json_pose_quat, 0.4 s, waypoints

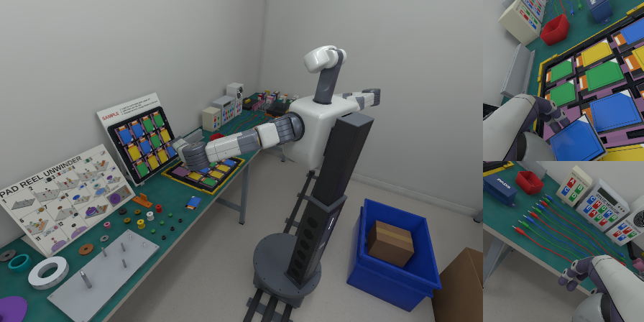R 444 -380 171, 0 0 -100, 94 34 0, 64, tips 15 7 125, 24 86 126, 7 86 125, -10 40 66, -21 39 60. L 577 374 52, 1 1 -100, -69 72 0, 55, tips 15 -11 125, 24 -81 126, 6 -81 125, -10 -41 59, -22 -40 54. Base. Camera -466 890 854, 62 -55 -55, -63 -77 6
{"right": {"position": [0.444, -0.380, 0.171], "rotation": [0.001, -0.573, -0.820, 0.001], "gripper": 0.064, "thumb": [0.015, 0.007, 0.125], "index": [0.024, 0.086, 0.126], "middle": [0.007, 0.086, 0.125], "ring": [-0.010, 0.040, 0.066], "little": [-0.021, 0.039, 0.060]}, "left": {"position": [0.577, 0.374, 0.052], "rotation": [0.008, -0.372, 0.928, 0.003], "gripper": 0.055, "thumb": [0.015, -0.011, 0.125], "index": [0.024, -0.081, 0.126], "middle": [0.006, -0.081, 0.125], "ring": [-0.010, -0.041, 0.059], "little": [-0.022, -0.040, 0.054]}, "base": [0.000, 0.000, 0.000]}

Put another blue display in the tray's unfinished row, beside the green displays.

{"right": {"rotation": [0.001, -0.573, -0.820, 0.000], "ring": [-0.010, 0.040, 0.065]}, "left": {"position": [0.631, 0.348, 0.040], "rotation": [0.012, -0.218, 0.976, 0.001], "gripper": 0.040, "thumb": [0.015, -0.018, 0.124], "index": [0.024, -0.078, 0.126], "middle": [0.006, -0.078, 0.125], "ring": [-0.010, -0.041, 0.060], "little": [-0.021, -0.040, 0.053]}}
